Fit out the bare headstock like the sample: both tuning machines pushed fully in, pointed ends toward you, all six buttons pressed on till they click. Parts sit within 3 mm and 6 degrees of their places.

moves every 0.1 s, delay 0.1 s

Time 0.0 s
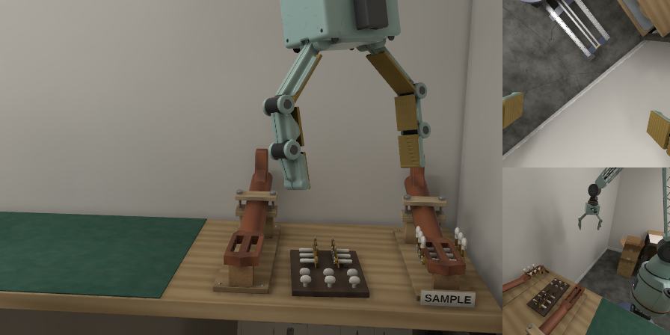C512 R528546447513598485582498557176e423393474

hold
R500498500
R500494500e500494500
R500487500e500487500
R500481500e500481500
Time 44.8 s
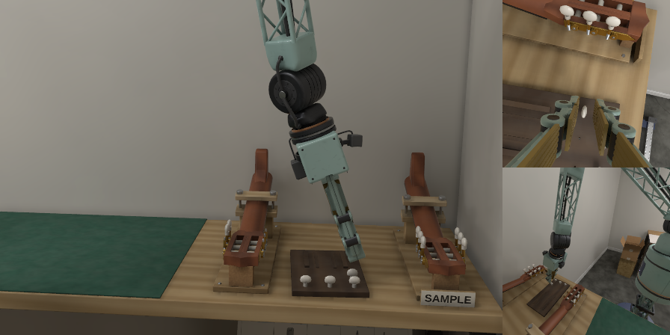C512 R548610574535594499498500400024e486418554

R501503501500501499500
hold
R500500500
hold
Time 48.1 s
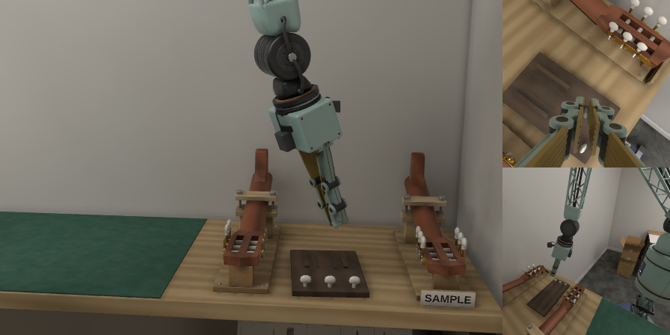C512 R536591575533593517547499412008e477400544

R473498502500485501500
R472498502500484501500
R466499502500481501500
R455500502500476502500
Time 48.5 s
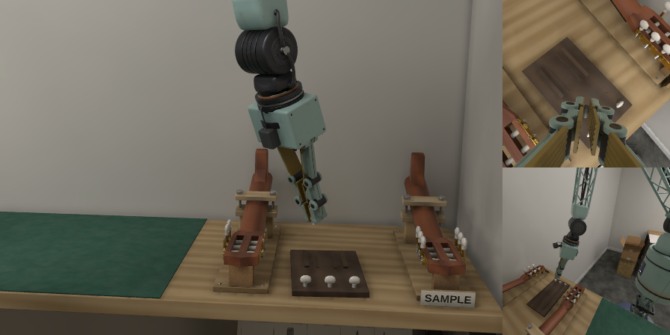C512 R524590576528593523566498425008e475397542

R445500503501471501500
R440501503501468502500
R440502502501468502500
R442502502500468503500
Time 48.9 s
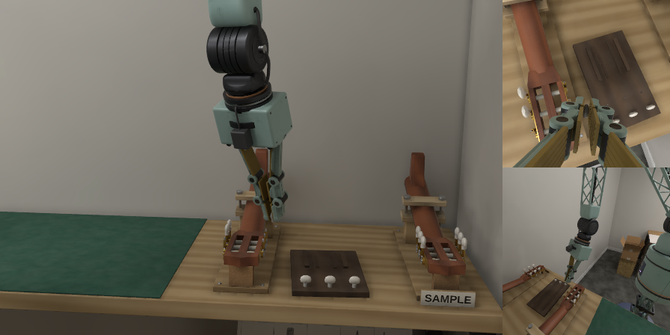C512 R504590577519593531589498454008e473395542

R448505502500472503500
R460510502500480503500
R474515501501488502500
R487518501501494502500
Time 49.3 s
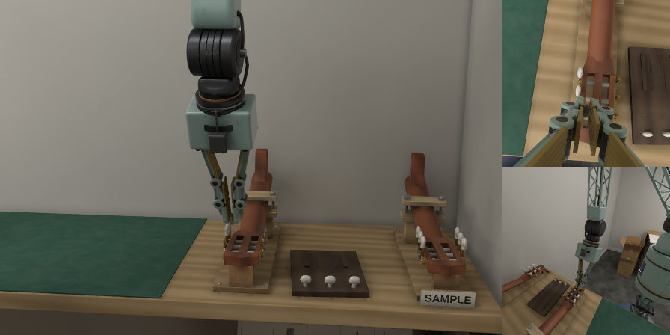C512 R485592578506593535599498487008e472395543

R496516500
hold
R500502499
hold
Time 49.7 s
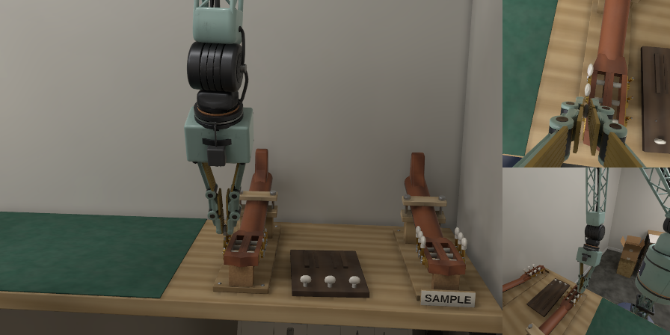C512 R483597578503593536600500490008e476400545

hold
R499502501
R499503501
R500504501
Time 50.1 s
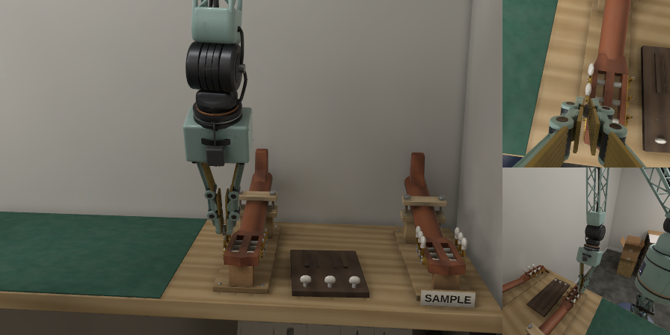C512 R483597578504593536599500490008e476401546

R500504500
R500504500
R500504500
hold
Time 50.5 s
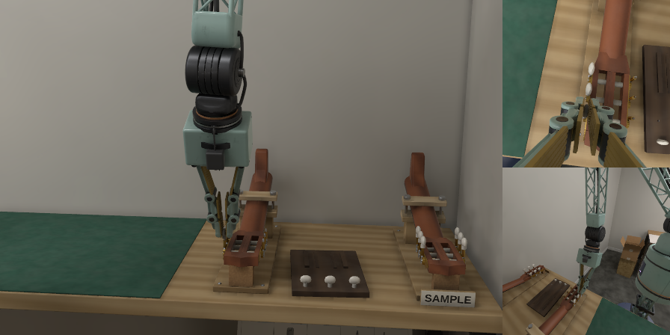C512 R483599578504593536599500490008e477402546

hold
hold
R500504501
R501508501
R501510501
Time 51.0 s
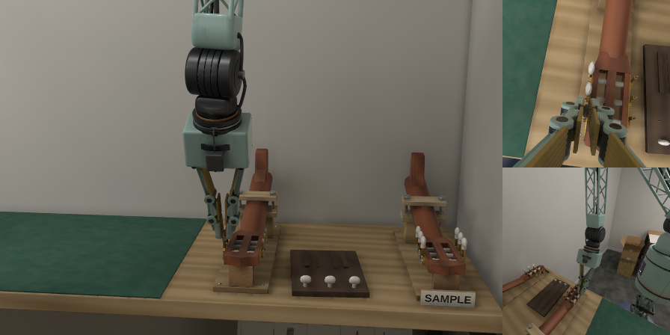C512 R483600578504593536599500490008e478403547

R501511502
hold
R502509502
R502504501
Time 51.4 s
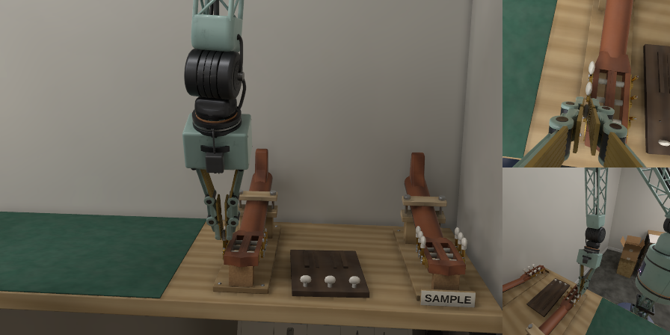C512 R483600578504593536600500490008e479404547

R501500500
R501498500
R500496500
hold
